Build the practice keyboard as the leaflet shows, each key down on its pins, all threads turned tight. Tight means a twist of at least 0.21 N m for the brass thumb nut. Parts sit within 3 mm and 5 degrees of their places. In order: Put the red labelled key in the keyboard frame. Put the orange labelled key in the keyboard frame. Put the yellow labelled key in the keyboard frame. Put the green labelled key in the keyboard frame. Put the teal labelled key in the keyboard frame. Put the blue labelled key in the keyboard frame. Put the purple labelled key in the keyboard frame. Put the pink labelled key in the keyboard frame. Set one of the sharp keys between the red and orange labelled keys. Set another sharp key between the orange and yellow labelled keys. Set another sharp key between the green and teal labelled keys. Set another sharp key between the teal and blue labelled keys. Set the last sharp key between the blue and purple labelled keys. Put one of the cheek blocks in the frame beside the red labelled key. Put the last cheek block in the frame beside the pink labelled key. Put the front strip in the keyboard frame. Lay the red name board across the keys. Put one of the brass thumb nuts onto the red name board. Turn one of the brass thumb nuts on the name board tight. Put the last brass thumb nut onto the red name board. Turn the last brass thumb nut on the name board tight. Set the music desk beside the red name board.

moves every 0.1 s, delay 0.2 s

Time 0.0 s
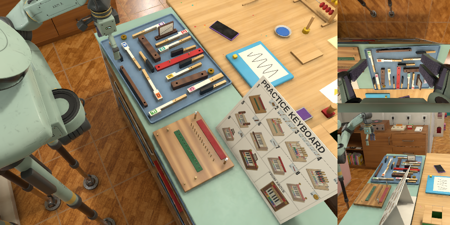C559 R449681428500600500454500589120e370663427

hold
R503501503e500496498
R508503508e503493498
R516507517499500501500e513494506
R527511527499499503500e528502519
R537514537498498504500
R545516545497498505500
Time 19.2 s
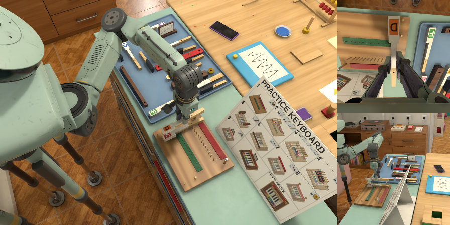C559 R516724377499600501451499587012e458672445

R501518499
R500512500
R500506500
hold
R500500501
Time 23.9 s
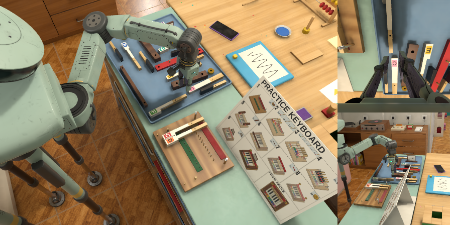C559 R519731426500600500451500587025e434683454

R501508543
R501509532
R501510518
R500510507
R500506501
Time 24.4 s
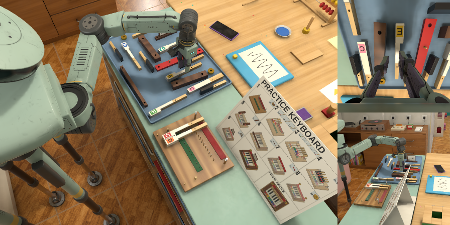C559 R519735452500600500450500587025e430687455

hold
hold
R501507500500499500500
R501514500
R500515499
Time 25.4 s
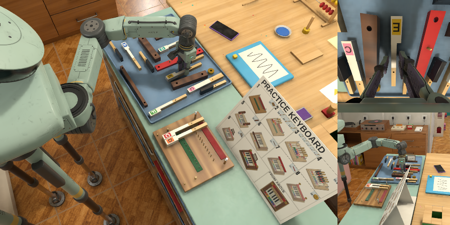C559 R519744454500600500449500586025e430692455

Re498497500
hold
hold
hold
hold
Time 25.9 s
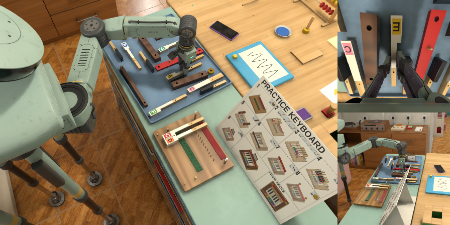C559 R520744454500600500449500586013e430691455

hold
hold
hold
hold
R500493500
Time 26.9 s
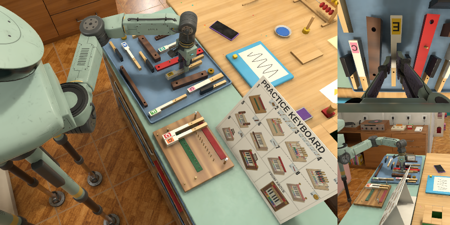C559 R519737453500600500449500586012e430688455

R502479444e513486496
R502487440499501501500e516489496
R502494437499502500500e520491495
R503498437499502500500e524492494
R503500437e529492492
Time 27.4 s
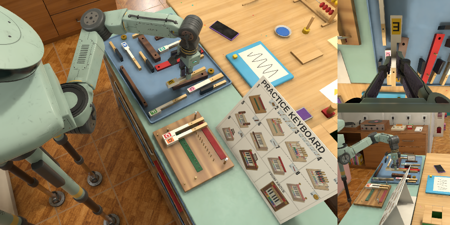C559 R520723427500600501450499587012e435679453

R503501436499501500500e532491490
R502502436e534491488
R502504437499502500500e537492485
R502507442e536494484
R502510446e535496483
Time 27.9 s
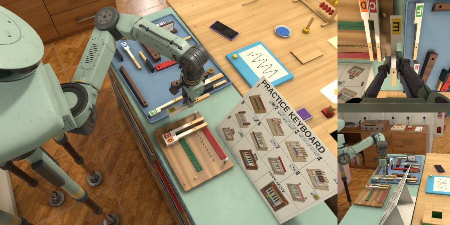C559 R521723393500600501452499588012e451673448

R502514457e530500485
R501518470e522503489
R501517484
R501512495
R500506499
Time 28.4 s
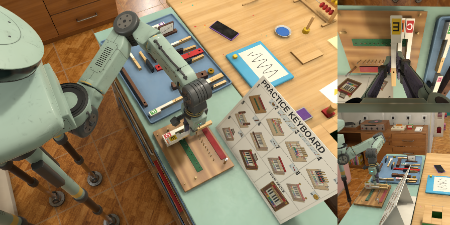C559 R522729367500600501454499589012e468672439

hold
hold
R500501500
R500502500
R500504500
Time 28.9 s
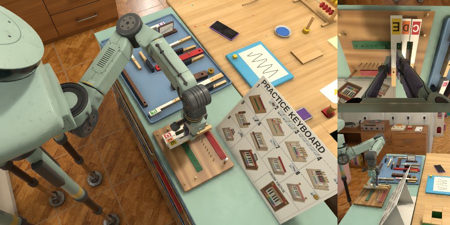C559 R522733366500600500454500589012e469673439

R500505500
R500505500
R500504500
R500504500
R500505500
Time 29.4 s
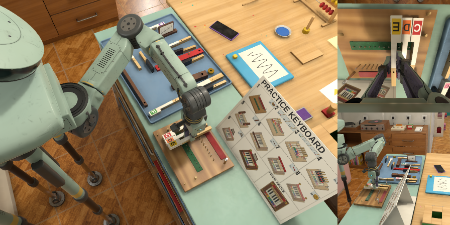C559 R522735366500600500454500589012e470674439

R500505500
R500505500
R500505500
R500504500
R500504500
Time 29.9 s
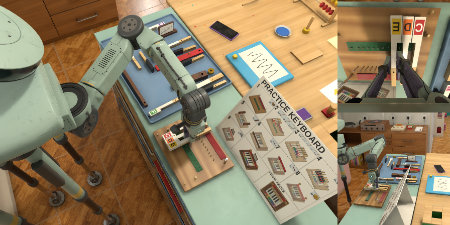C559 R522738366500600500454500589012e470676440

hold
hold
R500501500500500500510
R500501500500500500503
hold
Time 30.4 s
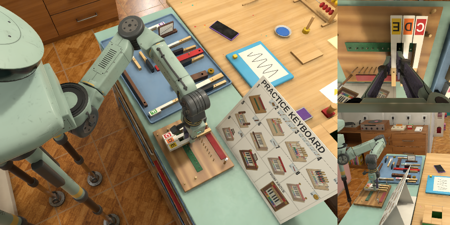C559 R522739366500600500454500589012e470676440

hold
hold
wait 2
R500493500
R499487501500500500509
R497484506e491490502
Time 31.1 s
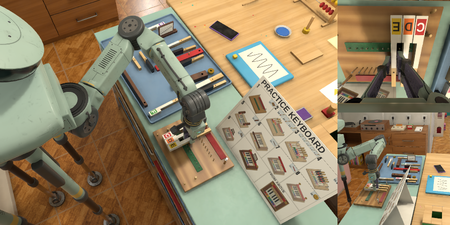C559 R522739366500600500454500589015e470676440

R494485514
R486490528500499500500
R479495542500498500500
R474498551500498500500e446508523
R473500554500497501500e442508520
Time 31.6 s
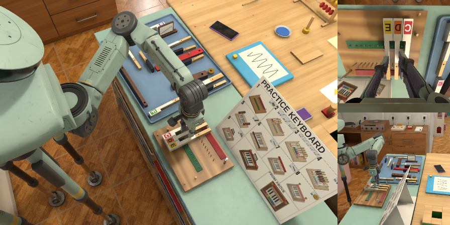C559 R519732373501600500453500588024e462674443

R473502553500497501500e443510515
R475505550500498501500e446511511
R479508541
R485511529501499501500
R492513516
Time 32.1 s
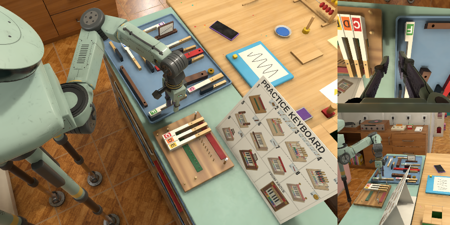C559 R505732401501600499449501586024e431679453

R497511507
R500506501
R500502500
hold
hold
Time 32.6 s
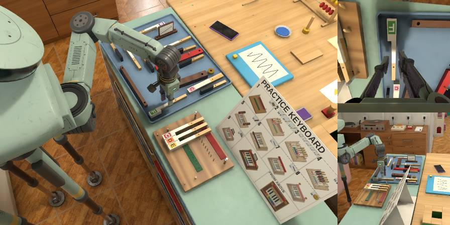C559 R501738409500600500448500586024e423684455

R500506500
R499512500
R499513500
R499510500
R500506500
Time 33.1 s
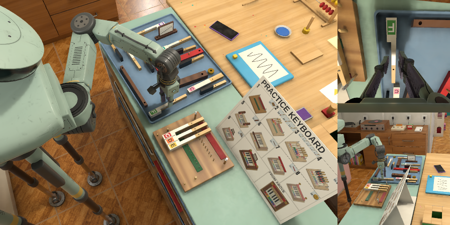C559 R500741409500600500448500586024e423685455

hold
hold
R500500499500500500476
hold
R500500500
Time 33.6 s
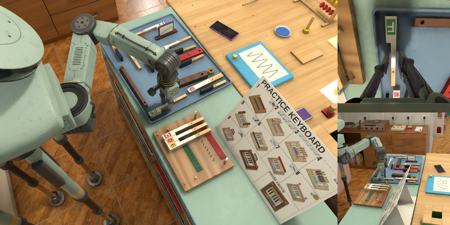C559 R500743409500600500448500586024e423687455

hold
hold
hold
hold
hold
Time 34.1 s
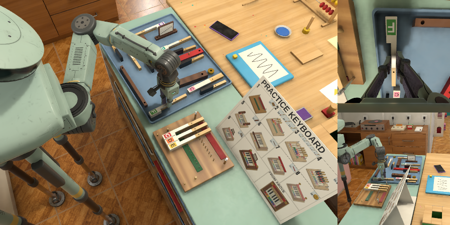C559 R500743409500600500448500586012e423687455

hold
hold
R500493500
R500485499
R502474495e505484497
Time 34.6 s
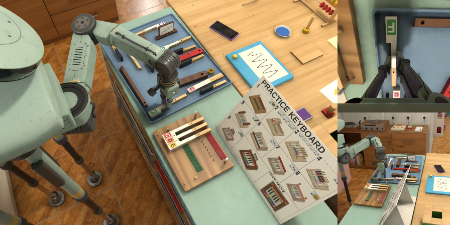C559 R500743409500600500448500586011e423687455

R505465490e510478496
R511464480500501500500e523477494
R516469468500502500500e534476492
R522478457500502500500
R525487450500502500500
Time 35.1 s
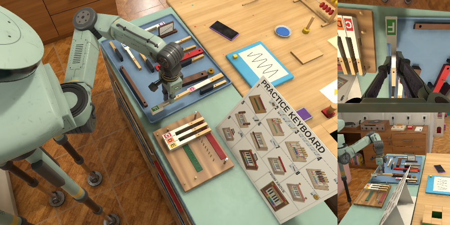C559 R504727403500600500449500586011e428678453

R526496449499502500500
R527501448499503500500e553489479
R525506452e548491477
R522511456500502499500e543496478
R516517467e532502484
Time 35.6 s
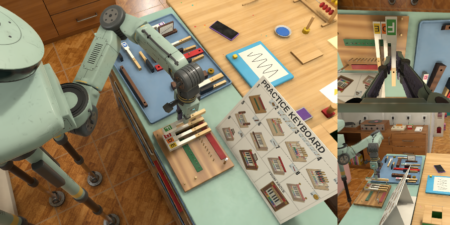C559 R517723376499600501453499588011e456669444

R510520480e520506491
R505517491e509506497
R502512497
R500506500
hold
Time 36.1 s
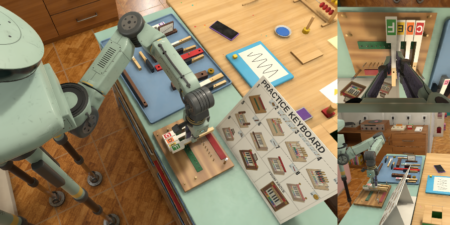C559 R524731363500600501454499589011e472669436

hold
R500500500
hold
R500502500
R500504500
R500505500
R500505500
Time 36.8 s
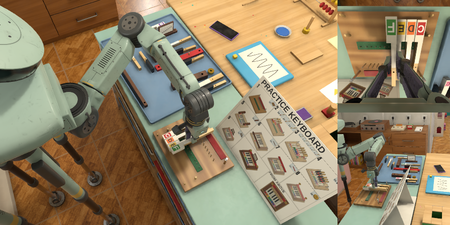C559 R524732363500600501454499589011e472670436

R500505500
R500505500
R500505500
R500504500
R500502500
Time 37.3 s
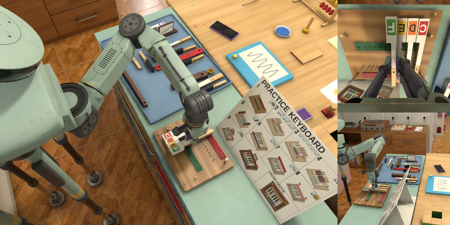C559 R524735363500600501454499589011e472671437

R500501500
hold
hold
R500500500500500500510
hold
hold
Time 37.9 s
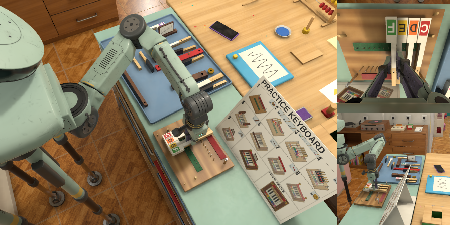C559 R524737363500600501454499589011e472672437

hold
hold
R500500500500500500493
hold
hold
hold
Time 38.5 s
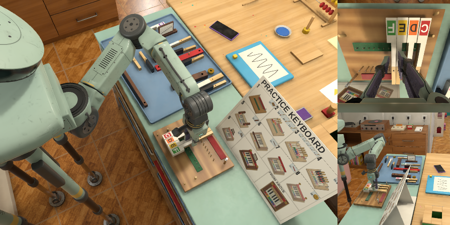C559 R524737363500600501454499589021e472672437

hold
R500493502
R499487506500500500510
R498482520
R496482535
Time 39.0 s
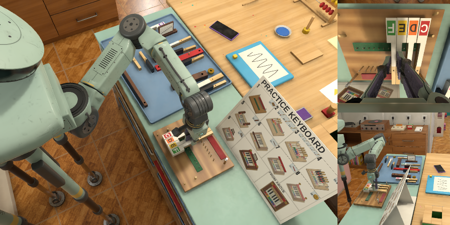C559 R524736363500600501454499589015e472672437

R495485548e462500520
R494490558500499500500e457502520
R493494561e456506519
R493497562500499501500e459509516
R494499561e463510513
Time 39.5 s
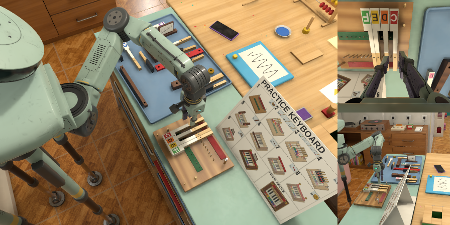C559 R521727384500600500454500589025e456671445

R494500561501499500500e466509510
R493500562e467509508
R493501562501499500500e472507505
R494501563501498500500e476507504
R494500561e481507503
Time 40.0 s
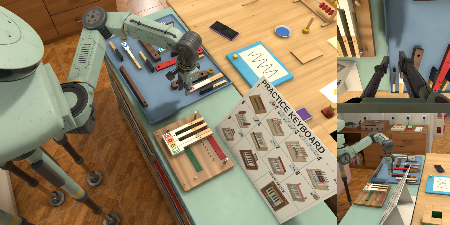C559 R518726417500600500452500588025e435677452

R493500561e485506502
R493500563501499500500e489504501
R494500561e495504501
R494501563501499500500e499504501
R494503563501498500500e503504501
